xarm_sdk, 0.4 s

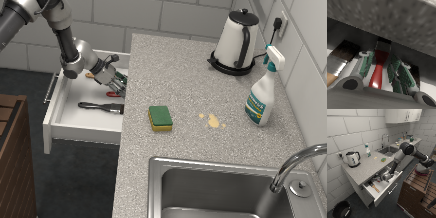R 727 435 182, 77 7 -64, 8 -100 -1, 45. Camera 734 -918 1186, 9 78 -62, 99 0 14
arm.set_servo_cartesian([727.0, 434.6, 182.5, -179.5, -50.5, 4.4])
arm.set_gripper_position(343)

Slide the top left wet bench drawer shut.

arm.set_servo_cartesian([672.6, 448.3, 237.8, -168.9, -51.4, -9.5])
arm.set_gripper_position(39)
